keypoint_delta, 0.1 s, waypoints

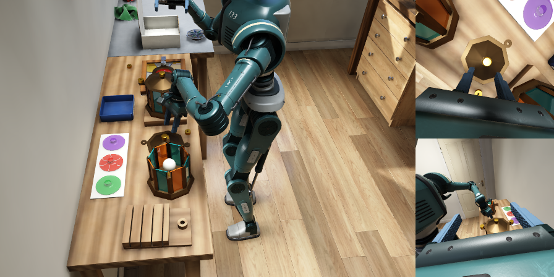R -147 645 1457, 3 7 -100, -100 -8 -3, 110. L -143 949 1076, -24 96 -16, -57 -1 82, 46. Base. Camera 1033, 0 69 73, 100 0 0

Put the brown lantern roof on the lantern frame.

L493497497 B501499500
